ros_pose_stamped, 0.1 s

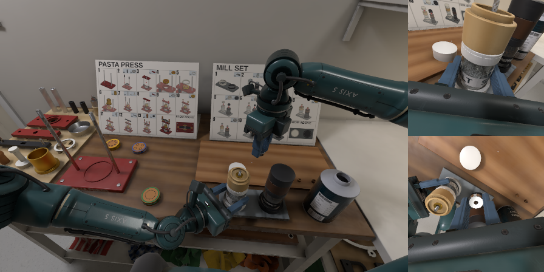R 405 -253 166, 0 -1 -100, 42 -91 1, 24. L 363 -182 55, 34 -92 -18, -94 -35 0, 51. Base. Camera 111 -22 497, 74 -20 -64, -26 -97 0
right_pose: {position: {x: 0.4048, y: -0.2532, z: 0.1657}, orientation: {x: 0.976, y: 0.216, z: -0.001, w: 0.004}}
right_gripper: {position: 0.0244}
left_pose: {position: {x: 0.3629, y: -0.1816, z: 0.0550}, orientation: {x: 0.631, y: -0.437, z: 0.525, w: 0.367}}
left_gripper: {position: 0.0510}
base: {forward: 0.0000, left: 0.0000, turn_left: 0.000}

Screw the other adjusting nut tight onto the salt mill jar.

right_pose: {position: {x: 0.3794, y: -0.2083, z: 0.1777}, orientation: {x: 0.947, y: 0.321, z: 0.002, w: 0.000}}
right_gripper: {position: 0.0000}
left_pose: {position: {x: 0.3629, y: -0.1815, z: 0.0550}, orientation: {x: 0.632, y: -0.436, z: 0.525, w: 0.368}}
left_gripper: {position: 0.0415}
base: {forward: -0.0001, left: 0.0000, turn_left: 0.000}
